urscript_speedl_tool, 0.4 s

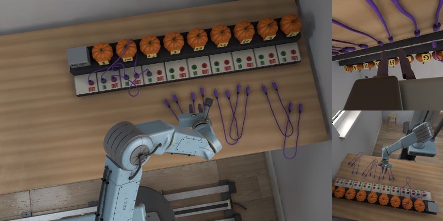R 122 1148 191, -6 67 74, -100 -2 -6, 22. Base. Camera 1200, 0 99 15, 100 0 0

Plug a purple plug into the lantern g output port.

speedl(in_tool([-0.054, -0.056, 0.080, -0.04, 0.00, -0.04]), a=5)
rq_move(179)
set_base([0.000, 0.000, 0.000])
